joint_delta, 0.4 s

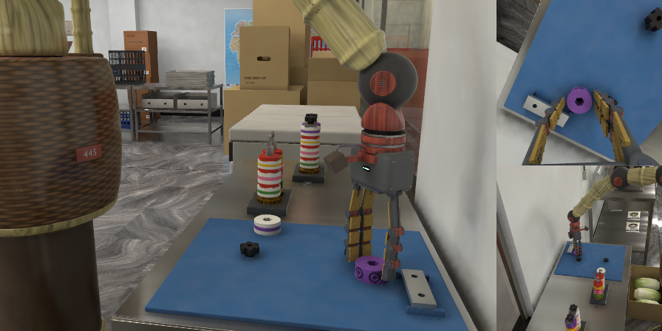R joints -7 63 26 50 0 41 -48, 759 93 42, 0 0 -100, -82 58 0, 63. Torso joints 490. Base. Camera 935 -570 361, -51 82 -25, 85 53 0

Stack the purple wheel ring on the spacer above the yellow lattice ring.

R500497503503502494498453 B500500500
